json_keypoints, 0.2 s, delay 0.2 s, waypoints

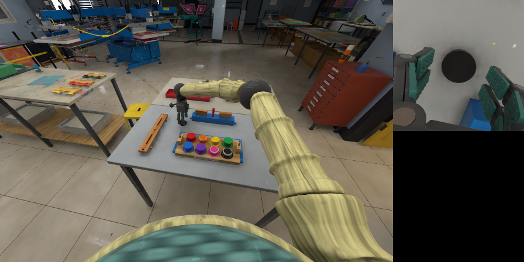R 939 33 44, 1 1 -100, 97 -26 0, 76. Base. Head -4 43. Camera 132 -7 679, 72 -6 -69, -8 -100 0
{"arm": {"points": [938.3, 32.3, 164.4, 892.5, 45.6, 44.2, 985.5, 20.8, 44.6]}, "base": [0.0, 0.0, 0.000], "head": [-0.078, 0.758]}

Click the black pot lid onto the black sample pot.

{"arm": {"points": [940.0, 32.7, 139.2, 893.6, 45.8, 19.2, 986.7, 20.9, 19.2]}, "head": [-0.076, 0.758]}
